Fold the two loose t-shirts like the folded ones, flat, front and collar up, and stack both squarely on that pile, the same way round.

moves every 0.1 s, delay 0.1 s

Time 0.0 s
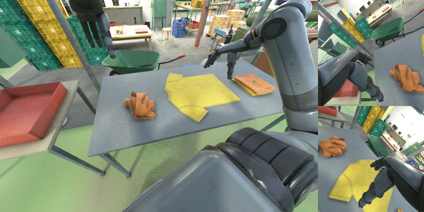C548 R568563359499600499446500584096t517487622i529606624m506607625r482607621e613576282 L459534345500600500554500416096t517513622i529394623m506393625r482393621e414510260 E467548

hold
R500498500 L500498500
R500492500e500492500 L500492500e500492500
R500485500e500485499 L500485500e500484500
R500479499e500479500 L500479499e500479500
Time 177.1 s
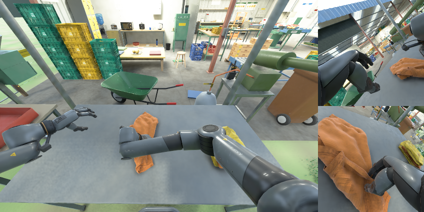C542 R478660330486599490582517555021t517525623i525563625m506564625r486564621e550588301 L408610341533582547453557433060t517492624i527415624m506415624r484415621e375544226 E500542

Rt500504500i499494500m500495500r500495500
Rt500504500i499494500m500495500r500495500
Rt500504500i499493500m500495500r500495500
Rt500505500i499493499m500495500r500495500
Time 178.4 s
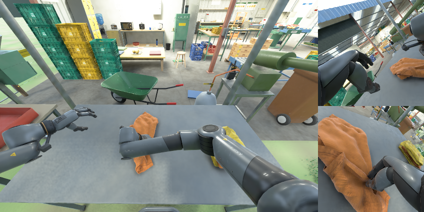C542 R478660330486599490582517555000t516536624i524551625m506549625r487548621e550588301 L408610341533582547453557433060t517492624i527415624m506415624r484415621e375544226 E500542

hold
R499500499
hold
Ri498476487
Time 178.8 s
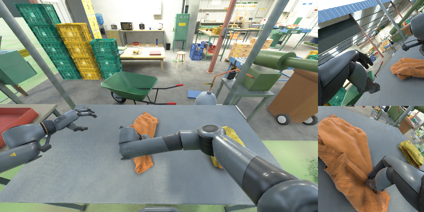C542 R478660330486598490582517555000t515537624i524550625m506550626r487548621e550588301 L408610341533582547453557433060t517492624i527415624m506415624r484415621e375544226 E500542

hold
hold
R499500499
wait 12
R500493500500498500500
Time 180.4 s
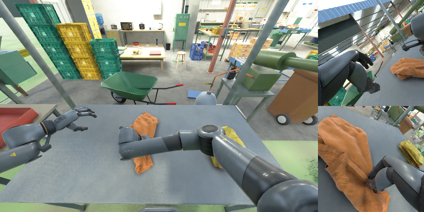C542 R477660330486599490582517555000t515537624i524549625m506550626r487548621e550588301 L408610341533582547453557433060t517492624i527415624m506415624r484415621e375544226 E500542

R501486501501497499500
R503483501502496498500
R504482502502495498500e504489506
R503481502502494497500e503487506
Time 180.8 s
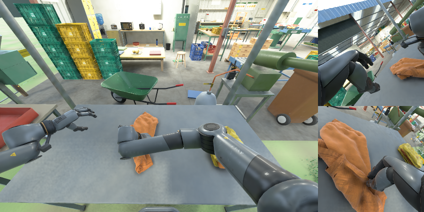C542 R478655330487599491580515558000t515537624i524549625m506550626r487548621e551586302 L408610341533582547453557433060t517492624i527415624m506415624r484415621e375544226 E500542

R503481503503494496500e502488506
R503481503503494496500
R502482503503494496500
R502484504503494496500
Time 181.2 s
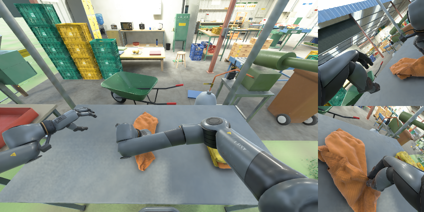C542 R479647331493600494575509566000t515537624i524549625m506550626r487548621e553581305 L408610341533582547453557433060t517492624i527415624m506415624r484415621e375544226 E500542

R503487505503494497500
R502488504503495497500
R502491503503496497500
R501495502
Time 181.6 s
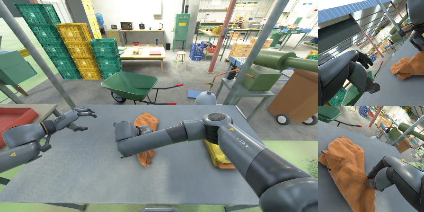C542 R481640333498600499569502572000t515537624i524549625m506550626r487548621e553577307 L408610341533582547453557433060t517492624i527415624m506415624r484415621e375544226 E500542

hold
hold
hold
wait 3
R500492505501497499500 L503498500501501500500
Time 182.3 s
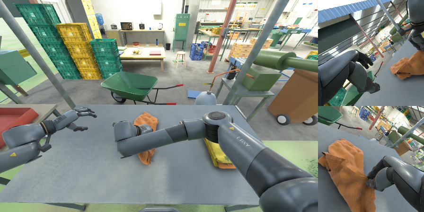C542 R481639334500600500568500574000t515537624i524549625m506550626r487548621e553576307 L408609341533582547453557433060t517492624i527415624m506415624r484415621e375544226 E500542

R500484510502495499500 L505497501501501499500
R501479512503495498500e503483505 L507496502501502499500
R501477513503494498500e502475507 L508495502502502499500
R501476514503494498500e502471507 L509494502502502499500
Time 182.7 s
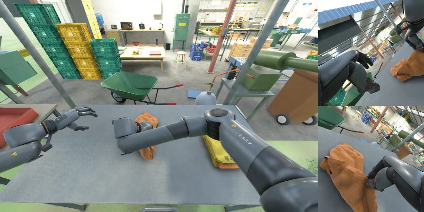C542 R481634338502600503563497577000t515537624i524549625m506550626r487548621e554572308 L410609341535581547452559434060t517492624i527415624m506415624r484415621e375543227 E500542

R502475514503494498500e504475505 L509494502502502498500
R502473513503493498500e504479504 L510493502502503498500
R503472514504493498500e506481503 L510494502502503498500
R503471513504492497500e507482502 L511494503502503498500
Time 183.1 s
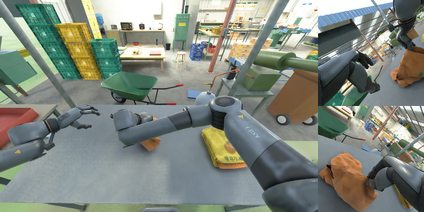C542 R482623344504600508555491583000t515537624i524549625m506550626r487548621e556561311 L414606342538579548452562438060t517492624i527415624m506415624r484415621e375543228 E500542

R503469514504492497500e509481501 L511493503502503498500
R503469513504492498500e509480501 L510493502502502499500
R504467512505492498500 L510493502502502499500
R506466511505491498500 L510493502502503498500
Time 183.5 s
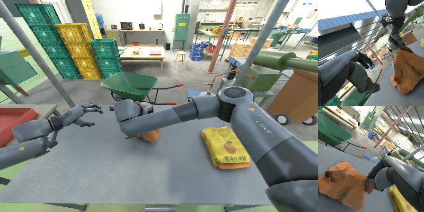C542 R483610350506599515544484588000t515537624i524549624m506550626r487548621e559553311 L419604343542576549451565442060t517492624i527415624m506415624r484415621e375543230 E500542

R507466511506490498500 L510493502502503498500
R509466511506490498500 L510494502502502498500
R510465511506490499500e520479495 L510494502502502499500
R511463510506490499500e521480494 L509494502502502499500
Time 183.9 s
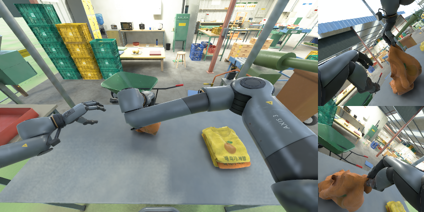C542 R486595356507597524530475592000t515537624i524549624m506550626r487548621e566545311 L424601345546573550450568446060t517492624i527415624m506415624r484415621e375542232 E500542

R511463509506490499500e522482493 L508495502502502499500e501497506
R512463508506490499500e523483491 L507495502501502499500e501497506
R513464508506490498500e524490491 L506496501501502499500
R513463507506491499500
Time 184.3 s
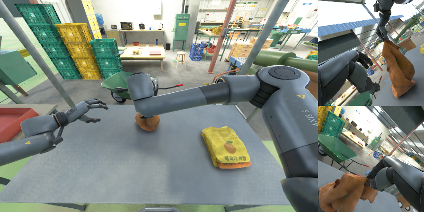C542 R491578360504594533515467593000t515538624i524549624m506550626r487548621e576536307 L427598346549571550450570449060t517492624i527415624m506415624r484415621e375540235 E500542

R513465505506491499500 L501499500
R512464503506490499500
R511464503506491500500
R511465502506492501500
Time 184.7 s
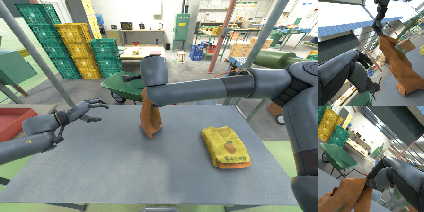C542 R496563363500591542501458591000t515538624i524549624m506550626r487548621e586533302 L428598346550571550450571450060t517492624i527415624m506415624r484415621e375540235 E500542

R511466502507492501500e520490485
R511467502506492501500e519489484
R511468501506492501500
R510468501506492501500
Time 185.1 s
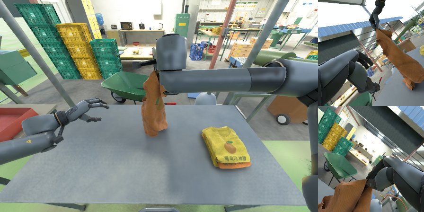C542 R500547365493586550491450586000t515538624i524548624m506550626r487548621e595528296 L428597346550571550450571450060t517492624i527415624m506415624r484415621e375540235 E500542

R510470501505493501500
R510471501505493501500
R509472500505493501500
R509474500505494501500
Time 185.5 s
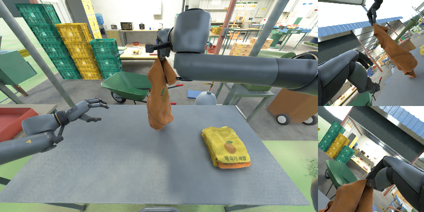C542 R505534365486582556482443580000t515538624i524548624m506550626r487548621e602527290 L428597346550571550450571450060t517492624i527415624m506415624r484415621e375540235 E500542

R508475500505495501500e510494488
R508477500504495501500
R507480499504495500500
R504489499502497500500
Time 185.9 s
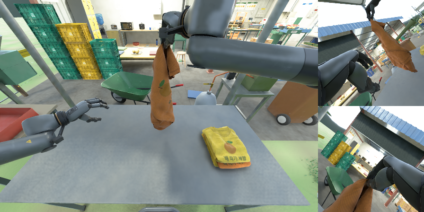C542 R508523366480578560476437574000t515538624i524548624m506550626r487548621e606525285 L428598346550571550450571450060t517492624i527415624m506415624r484415621e375540235 E500542

hold
hold
hold
R500500500
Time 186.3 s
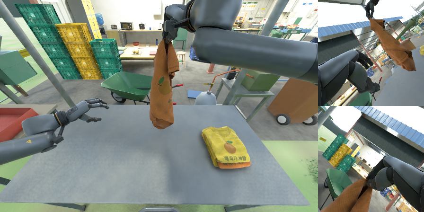C542 R509520366478577561474436572000t515538624i524548624m506550626r487548621e607525284 L428597346550571550450571450060t517492624i527415624m506415624r484415621e375540235 E500542

hold
R501500500 L501500500
L501500500
hold
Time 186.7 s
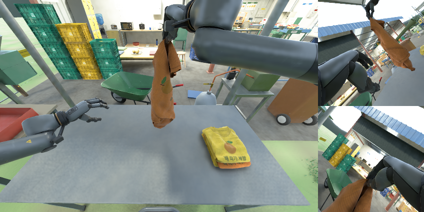C542 R509520366478577561474436572000t515538624i524548624m506550626r487548621e607525284 L428598346550571550450571450060t517492624i527415624m506415624r484415621e375540236 E500542

hold
hold
hold
hold
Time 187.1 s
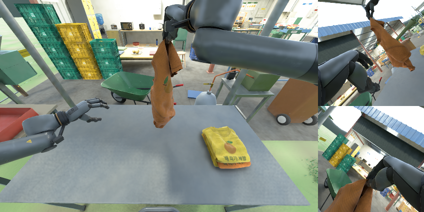C542 R509520366478577560474436572000t515538624i524548624m506550626r487548621e607525284 L428598346550571550450571450060t517492624i527415624m506415624r484415621e375540236 E500542

hold
hold
hold
hold
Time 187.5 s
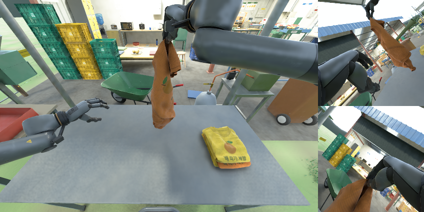C542 R509520366478577560474436572000t515538624i524548624m506550626r487548621e607525284 L428598346550571550450571450060t517492624i527415624m506415624r484415621e375540236 E500542

hold
hold
hold
hold
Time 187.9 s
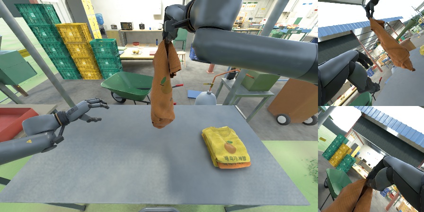C542 R509520366478577561474436572000t515538624i524548624m506550626r487548621e607525284 L428598346550571550450571450060t517492624i527415624m506415624r484415621e375540236 E500542

hold
hold
hold
hold
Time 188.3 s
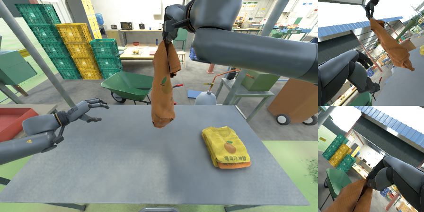C542 R509520366478577561474436572000t515538624i524548624m506550626r487548621e607525284 L428598346550571550450571450060t517492624i527415624m506415624r484415621e375540236 E500542

hold
hold
hold
hold
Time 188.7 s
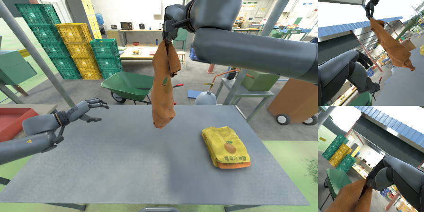C542 R509520366478577561474436572000t515538624i524548624m506550626r487548621e607525284 L428598346550571550450571450060t517492624i527415624m506415624r484415621e375540236 E500542

hold
hold
hold
hold
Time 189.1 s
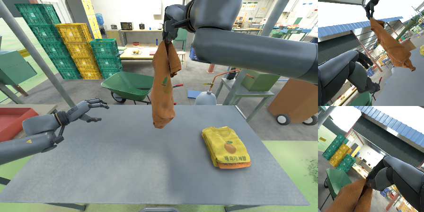C542 R509520366478577561474436572000t515538624i524548624m506550626r487548621e607525284 L428598346550571550450571450060t517492624i527415624m506415624r484415621e375540236 E500542

hold
hold
hold
hold
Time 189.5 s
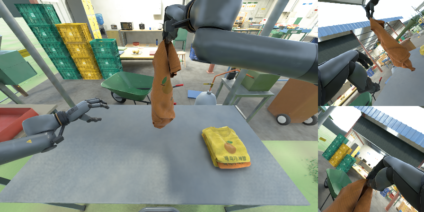C542 R509520366478577561474436572000t515538624i524548624m506550626r487548621e607525284 L428598346550571550450571450060t517492624i527415624m506415624r484415621e375540236 E500542

hold
hold
hold
hold
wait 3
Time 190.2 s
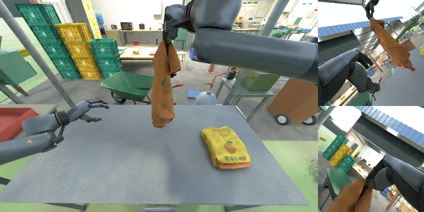C542 R509520366478577561474436572000t515538624i524548624m506550626r487548621e607525284 L428598346550571550450571450060t517492624i527415624m506415624r484415621e375540236 E500542

hold
hold
hold
hold
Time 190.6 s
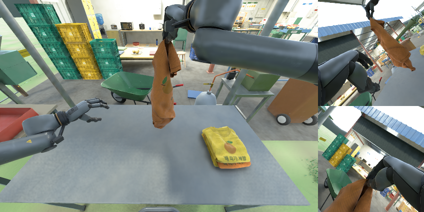C542 R509520366478577561474436572000t515538624i524548624m506550626r487548621e607525284 L428598346550571550450571450060t517492624i527415624m506415624r484415621e375540236 E500542

hold
hold
R500499500500497500500 L501499501497500498500e500500501
R501499500500495500500 L502498502494500497500e501497505
R501500500500494500500 L502498504493500497500
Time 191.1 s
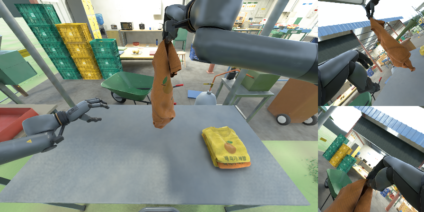C542 R509520366477577560473436572000t515538624i524548624m506550626r487548621e607525284 L429597346551571549451570449060t517492624i527415624m506415624r484415621e375539236 E500542

R501500500500493500500 L502497504492500497500
R501500501500493500500 L502497504492499497500
R501500500500493500500 L502498504491499497500
R500500500500492500500 L503497505491500497500
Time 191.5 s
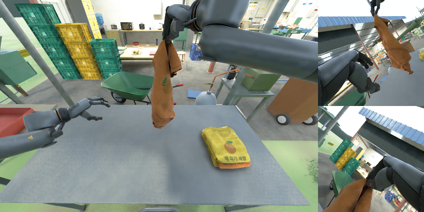C542 R509520366471577558466436569000t515538624i524548624m506550626r487548621e609526282 L430596347554574540454566441060t517492624i527415624m506415624r484415621e376538238 E500542

R500499500500492500500 L503497505491500496500
R501500500500492500500 L503498505490500496500
R501500500500491500500 L504497505489500496500
R501499500500491500500 L504497506489500496500
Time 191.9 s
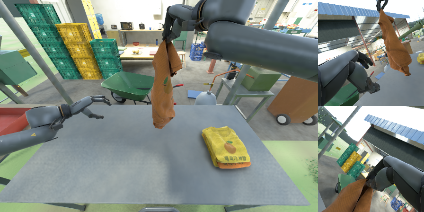C542 R509520366464577553457436563000t515538624i524548624m506550626r487548621e612526279 L432595349559576528458558430060t517492624i527415624m506415624r484415621e375543241 E500542

R502499500500491500500 L504497506489499496500
R501500501500491500500 L504497506489499495500
R501500501500490500500 L505497507489500495500
R501500501500490500500 L506498507488500495500
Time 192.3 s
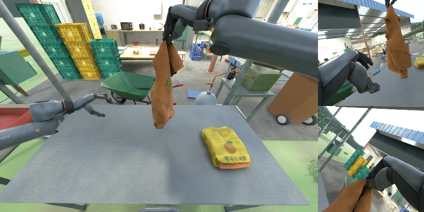C542 R509520366457577548449436557000t515538624i524548624m506550626r487548621e612526278 L434594352564575516462549421060t517492624i527415624m506415624r484415621e375546245 E500542

R501500500500490500500 L506498507488499495500
R501500500500490500500 L505498507488499495500
R501500500500490500500 L506498507488500495500
R501500501500490499500 L506498507488500495500
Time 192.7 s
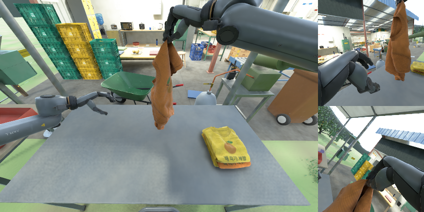C542 R509520366450576542442435549000t515538624i524548624m506550626r487548621e612525278 L436593354569572504465538414060t517492624i527415624m506415624r484415621e375548249 E500542

R500500501500490499500 L506498507489500494500
R500500500500490500500 L506498508490501493500
R501500500500490500500e496508509 L507499508491501491500
R501500501500490500500 L508499507492501490500
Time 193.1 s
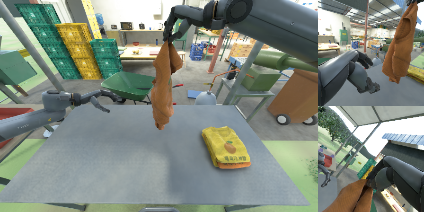C542 R509520366445576534435435540000t515538624i524548624m506550626r487548621e611528281 L439592357575566492467526409060t517492624i527415624m506415624r484415621e376552255 E500542

R500499500500489500500 L508500507492502490500
R500499500500490500500 L508500508492502491500
R501500501500490500500 L508500508492501491500
R501500501499490500500 L508499507492501491500
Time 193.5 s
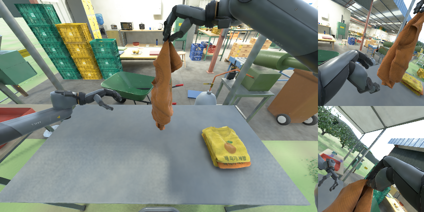C542 R509520366440576524429435528000t515538624i523547624m506550626r487548621e608534287 L444591360584550481468518407060t517492624i527415624m506415624r484415621e379558263 E500542

R501500501499491500500 L509499507492502491500
R500499501500491499500 L509500507493501491500
R500500500500491499500 L509500507493501492500
R500500500500492500500 L509501506493501492500
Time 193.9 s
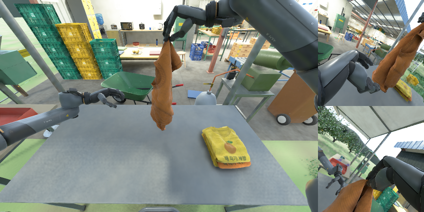C542 R509520366438577516426436519000t515538624i523547624m506550626r487548621e604536291 L447591363589537475468512406060t517492624i527415624m506415624r484415621e381562267 E500542

R500500501500492500500 L509500507493501492500
R500499500500492500500 L509500506494501493500
R501500500500492500500 L509500506494501493500
R501500500500493500500 L508501505494501493500
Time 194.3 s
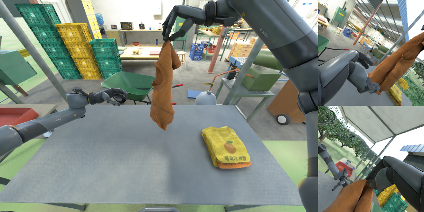C542 R509520366436577508424436510000t515538623i523547624m506550626r487548621e600538295 L451591366592524470467506406060t517492624i527415624m506415624r484415621e384566272 E500542

R500500501500494500500 L508500505495501494500
R500499501500494500500 L507500505495501494500
R500499500500494500500 L507500504496501495500
L504500503497501497500
